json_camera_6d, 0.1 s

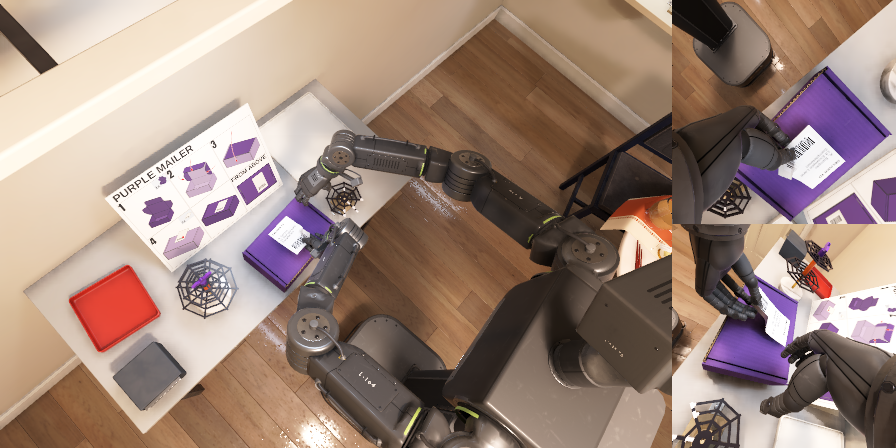R -54 -79 1139, 3 24 97, -86 50 -10, 62, tips 12 2 104, 18 76 106, 3 76 105, -11 77 103, -23 77 91. L -83 49 1124, -73 -32 60, -24 -69 -68, 0, tips 13 -35 104, 18 -44 105, 2 -40 105, -10 -38 102, -23 -40 91. Base. Camera 1194, 15 -34 -93
{"right": {"position": [-0.054, -0.079, 1.139], "rotation": [0.512, 0.830, -0.220, -0.859, 0.503, -0.097], "gripper": 0.062, "thumb": [0.012, 0.002, 0.104], "index": [0.018, 0.076, 0.106], "middle": [0.003, 0.076, 0.105], "ring": [-0.011, 0.077, 0.103], "little": [-0.023, 0.077, 0.091]}, "left": {"position": [-0.083, 0.049, 1.124], "rotation": [-0.634, 0.642, -0.430, -0.245, -0.695, -0.676], "gripper": 0.000, "thumb": [0.013, -0.035, 0.104], "index": [0.018, -0.044, 0.105], "middle": [0.002, -0.040, 0.105], "ring": [-0.010, -0.038, 0.102], "little": [-0.023, -0.040, 0.091]}, "base": [0.000, 0.000, 0.000]}

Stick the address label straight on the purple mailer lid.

{"right": {"position": [-0.054, -0.079, 1.139], "rotation": [0.512, 0.830, -0.221, -0.859, 0.503, -0.097], "gripper": 0.062, "thumb": [0.012, 0.002, 0.104], "index": [0.018, 0.076, 0.106], "middle": [0.003, 0.077, 0.105], "ring": [-0.011, 0.077, 0.102], "little": [-0.023, 0.079, 0.091]}, "left": {"position": [-0.081, 0.055, 1.135], "rotation": [-0.635, 0.643, -0.429, -0.245, -0.694, -0.677], "gripper": 0.000, "thumb": [0.012, -0.045, 0.101], "index": [0.017, -0.038, 0.102], "middle": [0.003, -0.035, 0.102], "ring": [-0.010, -0.039, 0.102], "little": [-0.023, -0.040, 0.091]}, "base": [0.000, 0.000, 0.000]}
